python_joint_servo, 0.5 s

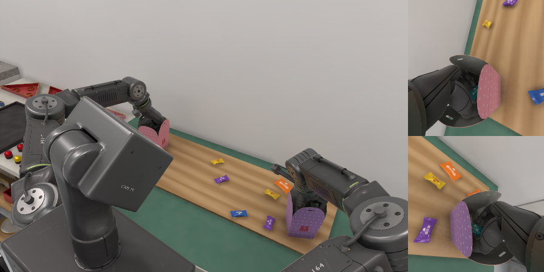R joints 122 31 -129 95 92 -66 71, 563 -174 74, -26 -5 -96, 94 -24 -24, 13, tips 14 21 91, 14 56 92, 5 37 57, -8 35 50, -18 34 45. L joints 113 61 -118 73 108 -62 -28, 577 428 74, -14 22 -97, -82 52 24, 14, tips 15 -21 91, 14 -57 92, 5 -38 54, -8 -35 49, -18 -34 44. Torso joints 594. Base. Camera -105 -299 734, 68 48 -56, 60 -80 5
right.servo_j([2.130, 0.541, -2.247, 1.659, 1.598, -1.144, 1.245])
right.gripper.move(0.013)
right.move_thumb(0.014, 0.021, 0.091)
right.move_index(0.014, 0.056, 0.092)
right.move_middle(0.005, 0.037, 0.057)
right.move_ring(-0.008, 0.035, 0.050)
right.move_little(-0.018, 0.034, 0.045)
left.servo_j([1.972, 1.060, -2.066, 1.268, 1.885, -1.085, -0.481])
left.gripper.move(0.014)
left.move_thumb(0.015, -0.021, 0.091)
left.move_index(0.014, -0.057, 0.092)
left.move_middle(0.005, -0.038, 0.054)
left.move_ring(-0.008, -0.035, 0.049)
left.move_little(-0.018, -0.034, 0.044)
torso.move(0.594)
base.move(0.000, 0.000, 0.000)

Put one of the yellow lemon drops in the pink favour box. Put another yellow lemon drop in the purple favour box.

right.servo_j([2.176, 0.550, -2.209, 1.636, 1.650, -1.207, 1.191])
right.gripper.move(0.021)
right.move_thumb(0.013, 0.016, 0.090)
right.move_index(0.013, 0.062, 0.091)
right.move_middle(0.005, 0.037, 0.061)
right.move_ring(-0.008, 0.035, 0.053)
right.move_little(-0.018, 0.032, 0.048)
left.servo_j([2.078, 1.019, -2.003, 1.209, 1.885, -1.256, -0.445])
left.gripper.move(0.020)
left.move_thumb(0.013, -0.017, 0.091)
left.move_index(0.014, -0.061, 0.092)
left.move_middle(0.005, -0.037, 0.059)
left.move_ring(-0.008, -0.035, 0.052)
left.move_little(-0.018, -0.034, 0.046)
